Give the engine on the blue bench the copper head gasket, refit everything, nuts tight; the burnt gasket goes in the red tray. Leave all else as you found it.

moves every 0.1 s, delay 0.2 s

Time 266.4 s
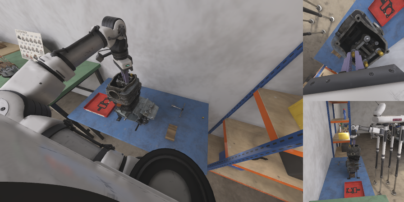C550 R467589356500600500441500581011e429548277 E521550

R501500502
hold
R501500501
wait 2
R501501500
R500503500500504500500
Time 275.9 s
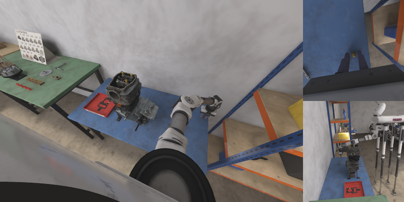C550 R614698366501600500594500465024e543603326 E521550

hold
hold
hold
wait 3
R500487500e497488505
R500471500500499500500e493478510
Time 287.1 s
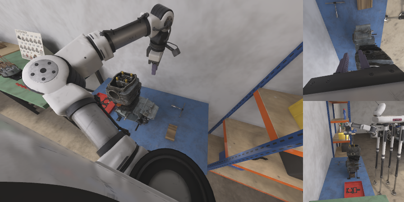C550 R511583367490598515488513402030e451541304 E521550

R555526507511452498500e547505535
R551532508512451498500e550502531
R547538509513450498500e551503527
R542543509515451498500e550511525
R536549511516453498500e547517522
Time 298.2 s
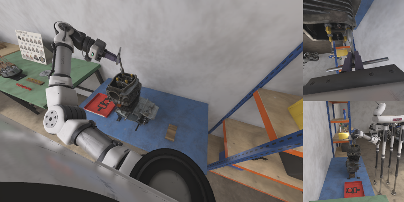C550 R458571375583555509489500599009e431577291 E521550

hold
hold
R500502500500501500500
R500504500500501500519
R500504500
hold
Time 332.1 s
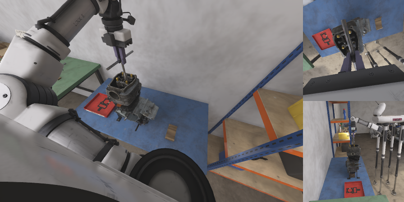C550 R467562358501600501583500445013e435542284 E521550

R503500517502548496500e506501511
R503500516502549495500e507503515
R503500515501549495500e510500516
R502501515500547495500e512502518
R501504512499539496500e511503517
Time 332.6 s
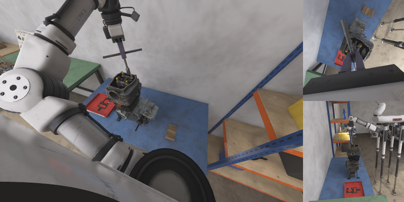C550 R468561367511599501511499401013e439543291 E521550

R501508508499528497500e507503512
R500506504500515498500e503501505
hold
hold
hold
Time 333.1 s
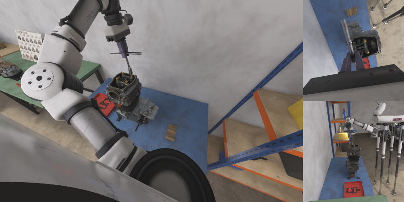C550 R468563371516598493459500409013e442544297 E521550

R501503500
R501507499
R498506500
R497502501
R503500499
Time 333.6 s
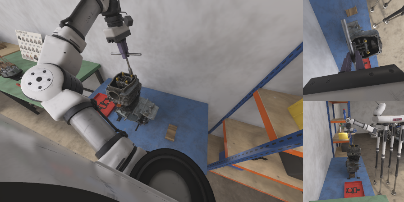C550 R468565371516599493460500408013e441546296 E521550

R508500496
R501500499
R494500502
R498501501
R505501498e499498496
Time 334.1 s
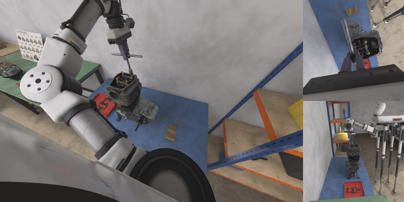C550 R469566371516599493460500409013e441546297 E521550

R502501499
R495501502
R500501500500500501500
R510500496502500505500
R513500494504500508500
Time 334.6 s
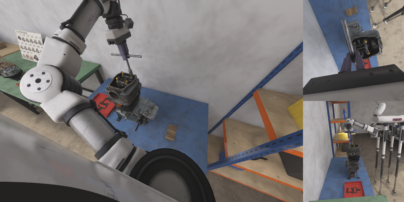C550 R468566371516598493460500408013e441546296 E521550

R509500496504500508500
R504500498503500507500e501491494
R501500500502500506500
R499500500502500504500
hold
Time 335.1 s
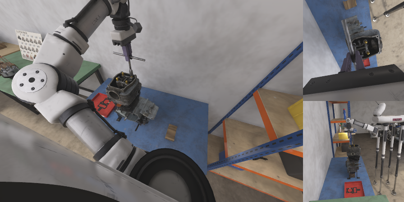C550 R473566369502600499460500409013e441542293 E521550

hold
hold
hold
R498505501
R497509501501500502515
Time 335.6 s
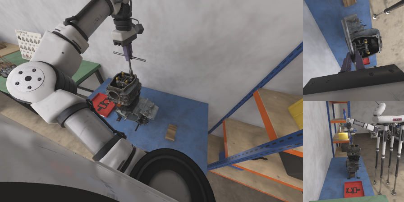C550 R472566369501600500459500409013e441542293 E521550

R497507501
hold
hold
R499498500
R498487500
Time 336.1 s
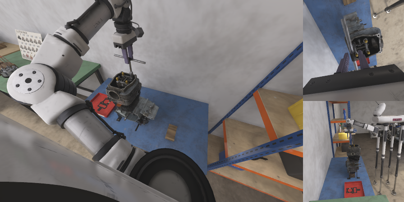C550 R472569370499600500459500409028e440543293 E521550

R495477498500500500472
R482483491e497492490
R470497486e487499481
R475512489e485507483
R489520495
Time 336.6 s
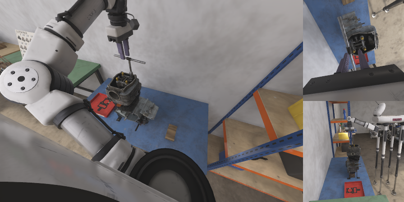C550 R464563366499600501459500409017e438541289 E521550

R498515499
hold
hold
hold
R499500511499495499500
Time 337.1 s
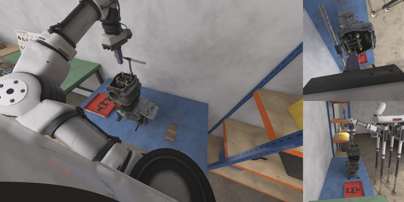C550 R462568365499600501459500409000e436544287 E521550

R500500523499489499500
R511501534500483499500e521495527
R524501536500478500500e527493531
R539500522500476501500e524493525
R546500502501476501500e513492509
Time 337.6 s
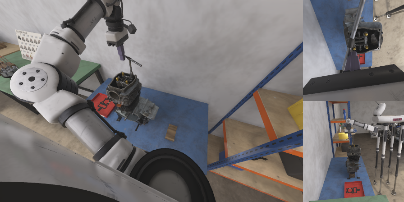C550 R466568377501600499482499402000e444542298 E521550

R538499478501476500500e497491490
R522500460501476500500e483497477
R498500455501476500500e474506470
R477500460500476499500
R460500479499476499500
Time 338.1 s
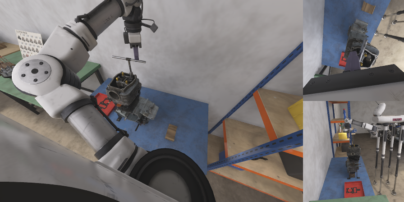C550 R481568366499600500527501404000e441540292 E521550

R454500500499476500500
R462500524500476500500
R479500540500477500500
R503500544500477500500
R525500538500476500500
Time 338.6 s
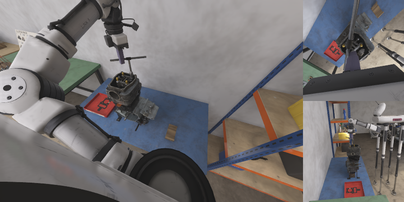C550 R462568369500600499566499425000e439542290 E521550

R541500519501476501500
R546500498501476501500
R536500474501477500500
R519500459501477500500e481499476
R494500456500476500500e474503468
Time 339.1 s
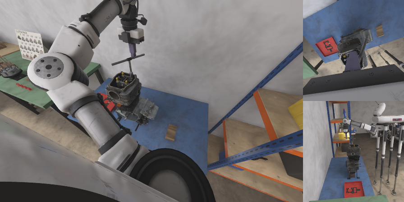C550 R480568375500600499592500460000e446540298 E521550

R473500463500476499500e473507467
R459500482500476499500
R455500504499476500500
R465500527499476500500
R483500542500476500500e519495527
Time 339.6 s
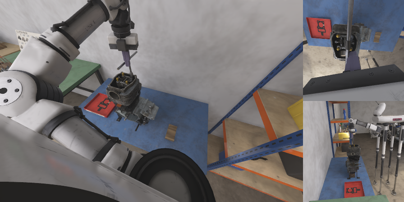C550 R467569362500600500600500504000e436542285 E521550

R507500544500476500500e527493534
R529500536501477501500e529493533
R543500515501477501500e520493519
R546500493501476500500
R533500471501476500500e490501489
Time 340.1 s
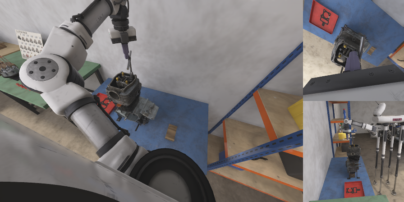C550 R472569379500600499588501547000e447539299 E521550

R515500457501476500500e478508479
R490500457500476499500
R470499466500476499500e474508467
R457499487499476500500
R455500509499476500500
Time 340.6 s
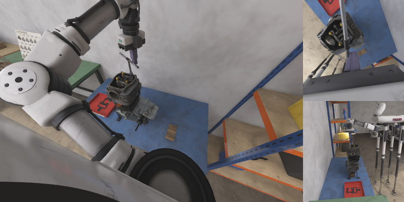C550 R476569361500600500559500581000e437541287 E521550

R468501531499476500500
R487501543500477500500
R513500543501477500500e527494534
R531500535501477501500e528492531
R535500519501481501500e520493520
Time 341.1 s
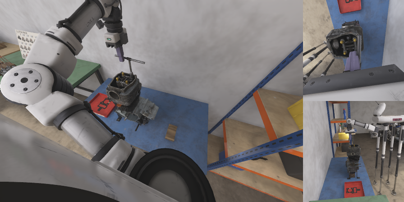C550 R464569375501600499518501598000e443541295 E521550

R529500505501487500500
R516500498501493500500
hold
hold
hold
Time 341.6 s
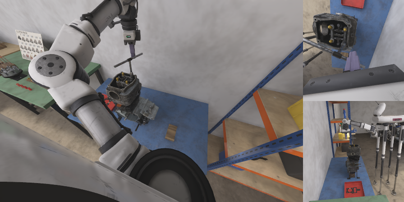C550 R476569380500600500497500600000e448539300 E521550

R494495502
R487489501500500500540
R489483494500500500540
R494482485500500500540
R499492476500501500540e486504486
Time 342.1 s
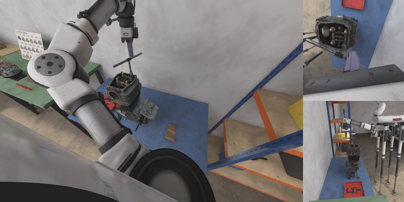C550 R472565379500600500497500600000e448538299 E521550

R500505473500501500540
R500516482500500500540e484508485
R500519493500500500540e491505491
R501514499500500499540e495504496
R500505500499500499528
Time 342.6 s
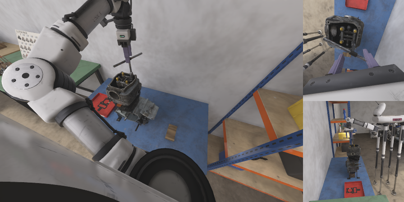C550 R472567370500600500498500600072e441540292 E521550

hold
R500500500500500500500
R500500501500504500500
R500500501500523500500
R500500500500543500500e498510505
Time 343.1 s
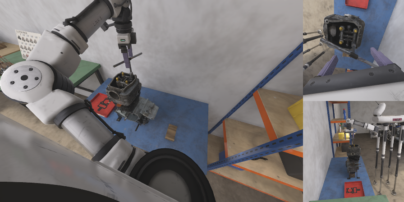C550 R472569370501600500500500600100e441541292 E521550

R500501500500553501500
R500500500500554501500e500503502
R501500500499555500500e501497499
R500500500499555500500
R500500500500555500500e500499499
